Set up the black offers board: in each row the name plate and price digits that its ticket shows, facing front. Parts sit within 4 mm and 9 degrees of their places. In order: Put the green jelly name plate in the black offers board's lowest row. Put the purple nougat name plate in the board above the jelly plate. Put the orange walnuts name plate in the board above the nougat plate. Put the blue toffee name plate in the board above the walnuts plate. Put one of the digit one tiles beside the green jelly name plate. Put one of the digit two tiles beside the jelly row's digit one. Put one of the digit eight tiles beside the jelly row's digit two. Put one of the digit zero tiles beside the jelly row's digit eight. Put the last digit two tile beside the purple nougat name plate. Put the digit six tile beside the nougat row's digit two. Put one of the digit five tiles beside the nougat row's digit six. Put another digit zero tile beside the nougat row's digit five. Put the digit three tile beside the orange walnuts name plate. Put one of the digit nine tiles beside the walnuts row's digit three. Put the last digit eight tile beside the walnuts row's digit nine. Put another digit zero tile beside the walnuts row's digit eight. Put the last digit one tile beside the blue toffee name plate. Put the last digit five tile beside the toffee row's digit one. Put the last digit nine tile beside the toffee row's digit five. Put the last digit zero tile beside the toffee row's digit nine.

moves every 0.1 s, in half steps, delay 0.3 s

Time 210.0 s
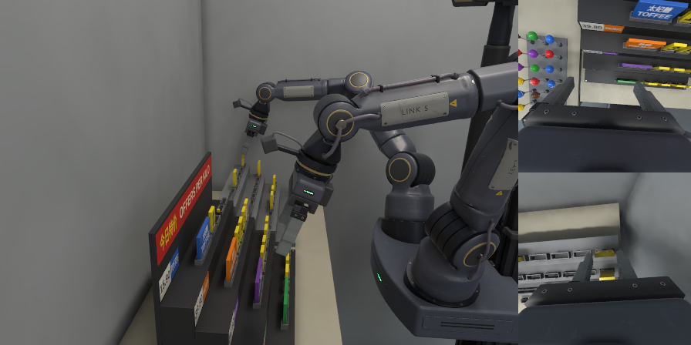C519 R493609623466594503509500600042e590546605 L516587421466594503509500600107e613517417

hold
hold
R502498500500500500487
hold
hold
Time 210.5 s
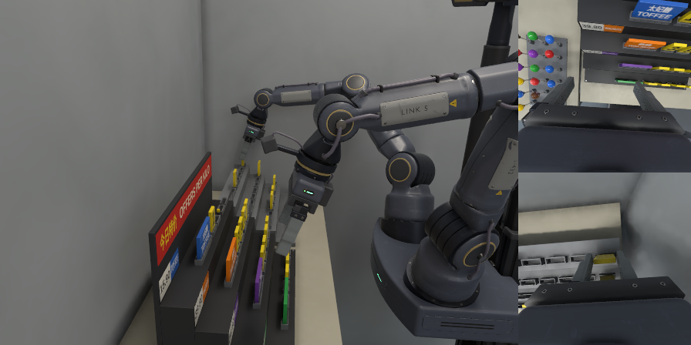C519 R492612624466594503509500600042e588547606 L516587421466594503509500600107e613517417

hold
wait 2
R502494498500500500492
R502484498
R502470498
R502448498e504494496
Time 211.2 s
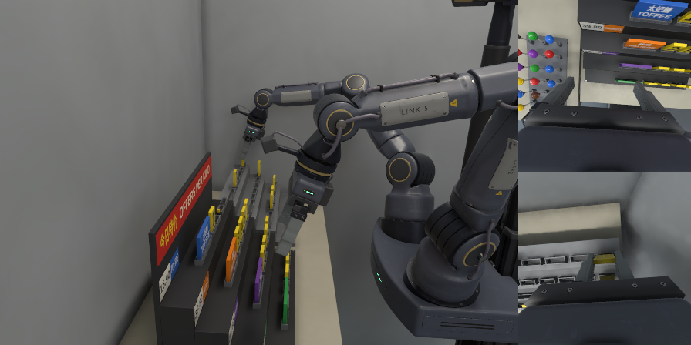C519 R492612624466594503509500600035e588547606 L516587421466594503509500600107e613517417

R501430494
R503418492
R502414482
R501422462
R501440442
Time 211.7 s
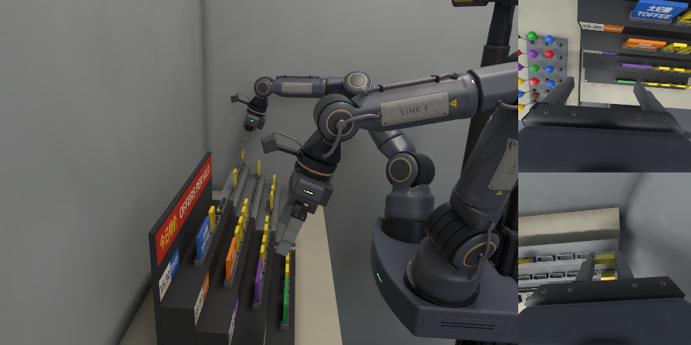C519 R492598623466594503509500600035e588544603 L516587421466594503509500600107e613517417

R503458419
R503472401
R505484395e508476477
R505492393e504482480
R503498391
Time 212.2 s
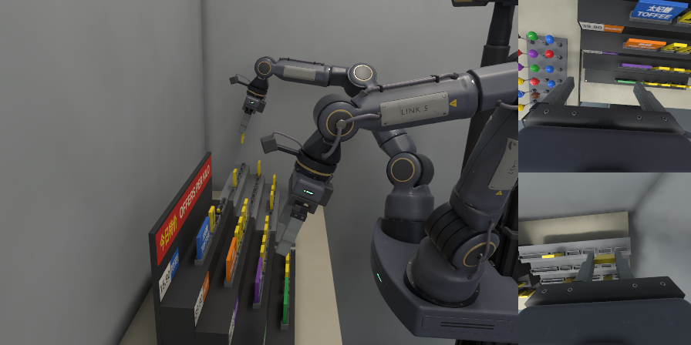C519 R492584605466594504509500600035e590536596 L516587421466594503509500600107e613517417

R503500391
R503500391
R505500391
R505500393
R505500391e474500476
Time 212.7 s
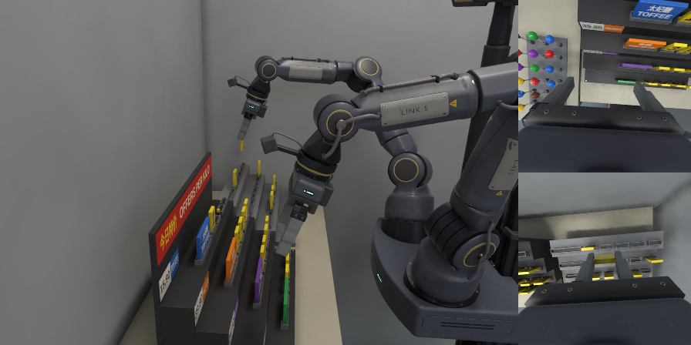C519 R492583576466594504510500600035e589532589 L516587421466594503509500600107e613517417

R502500389e468502475
R503502393e465502469
R503500393e463502463
R503500395e460504461
R503500393e460506455
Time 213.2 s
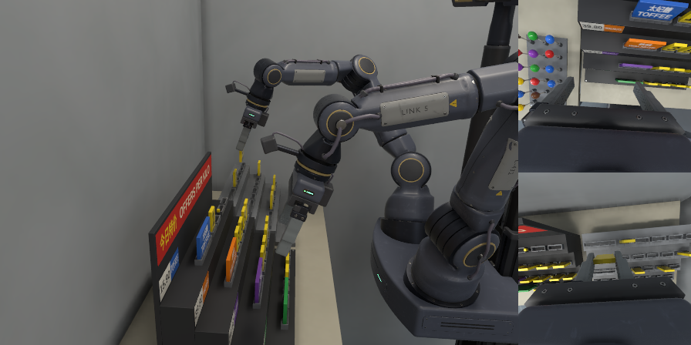C519 R492584547466594504510500600035e582531581 L516587420466594503509500600107e613517417

R503502393e457508450
R501504392e455512444
R497506396e455514440
R491510394e454520432
R485516397e453524426
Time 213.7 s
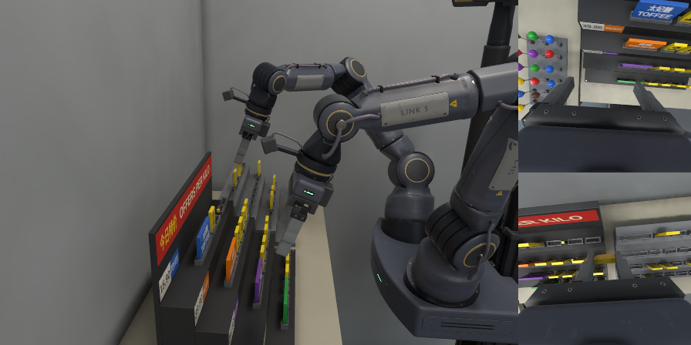C519 R492584518466594504510500600035e570533568 L516587420466594503509500600107e613517417

R472526410e454532428
R462534431e458538433
R457540450e463540445
R458542461e466540453
R472534478
